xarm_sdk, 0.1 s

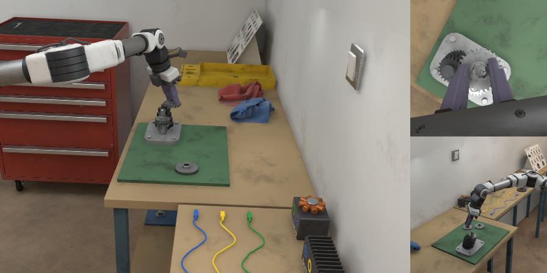R 778 389 160, 25 27 -93, 75 -66 1, 25. Camera 1034 -1051 699, -9 90 -42, 99 12 4
arm.set_servo_cartesian([777.6, 389.1, 159.8, 179.3, -21.8, 49.1])
arm.set_gripper_position(194)

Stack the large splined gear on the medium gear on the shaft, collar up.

arm.set_servo_cartesian([751.1, 380.3, 161.8, 179.7, -22.1, 51.4])
arm.set_gripper_position(0)
